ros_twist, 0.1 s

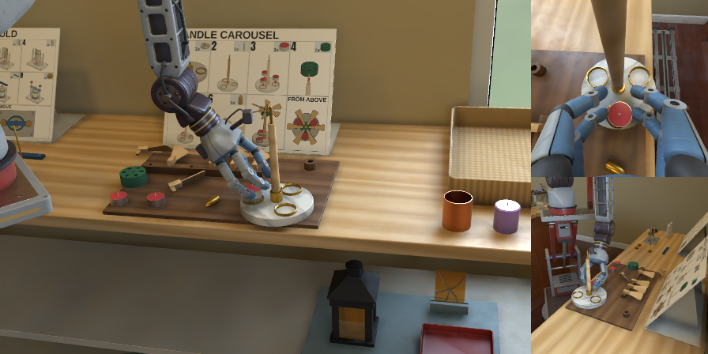R 677 39 69, 45 -38 -81, -64 -77 0, 31, tips 18 -24 147, 18 23 147, -18 25 147, -18 -25 147. Base. Camera 59 -1078 731, 44 77 -45, 85 -52 -7

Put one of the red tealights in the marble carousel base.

twist: {linear: {x: 0.000, y: 0.000, z: 0.000}, angular: {x: 0.00, y: 0.00, z: 0.00}}
gripper: {position: 0.031}
thumb: {thumb_x: 0.000, thumb_y: 0.000, thumb_z: 0.000}
index: {index_x: 0.000, index_y: 0.000, index_z: 0.000}
middle: {middle_x: 0.000, middle_y: 0.000, middle_z: 0.000}
ring: {ring_x: 0.000, ring_y: 0.000, ring_z: 0.000}
cmd_vel: {linear: {x: 0.000, y: 0.000}, angular: {z: 0.00}}
